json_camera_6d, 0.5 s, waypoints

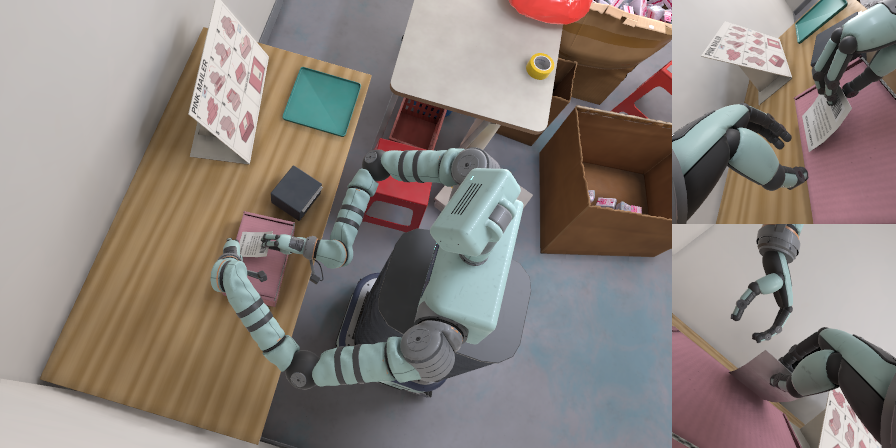R -196 60 1515, -79 6 60, -56 -45 -69, 0, tips 13 37 104, 18 45 105, 4 47 104. L -271 93 1470, -8 35 93, 20 92 -33, 36, tips 13 -16 104, 18 -64 105, 3 -64 105. Base. Camera 2380, 8 -35 -93
{"right": {"position": [-0.196, 0.060, 1.515], "rotation": [-0.231, 0.888, -0.397, -0.561, -0.455, -0.692], "gripper": 0.000, "thumb": [0.013, 0.037, 0.104], "index": [0.018, 0.045, 0.105], "middle": [0.004, 0.047, 0.104]}, "left": {"position": [-0.271, 0.093, 1.470], "rotation": [0.978, -0.158, 0.139, 0.196, 0.924, -0.329], "gripper": 0.036, "thumb": [0.013, -0.016, 0.104], "index": [0.018, -0.064, 0.105], "middle": [0.003, -0.064, 0.105]}, "base": [0.000, 0.000, 0.000]}

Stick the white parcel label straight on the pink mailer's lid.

{"right": {"position": [-0.186, 0.072, 1.541], "rotation": [-0.230, 0.889, -0.396, -0.563, -0.454, -0.691], "gripper": 0.000, "thumb": [0.014, 0.046, 0.100], "index": [0.017, 0.038, 0.102], "middle": [0.004, 0.044, 0.103]}, "left": {"position": [-0.258, 0.048, 1.516], "rotation": [0.997, -0.015, 0.071, 0.039, 0.937, -0.347], "gripper": 0.036, "thumb": [0.012, -0.015, 0.104], "index": [0.017, -0.063, 0.105], "middle": [0.003, -0.064, 0.105]}, "base": [0.000, 0.000, 0.000]}
